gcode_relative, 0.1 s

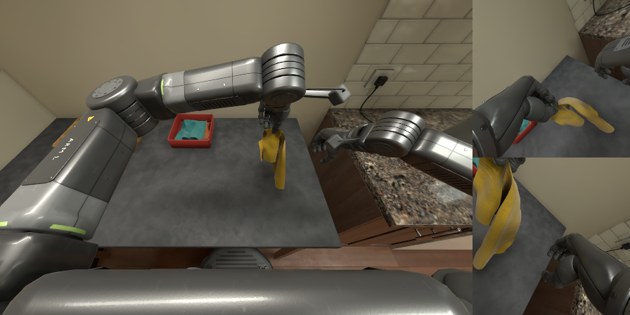R 394 -283 173, 0 0 -100, 99 14 0, 34, tips 15 22 124, 21 71 125, 4 71 125, -12 71 121, -27 74 109. L 420 -118 271, 0 0 -100, -97 26 0, 0, tips 15 -38 125, 21 -51 126, 2 -49 126, -13 -47 122, -28 -49 109. Base. Head 0 53. Camera 68 -3 590, 60 0 -80, 0 -100 0

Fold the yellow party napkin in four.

T2 G91 G1 X-1.7 Y-0.8 Z4.8 A0.1 B0.0 C-3.6 S0.2
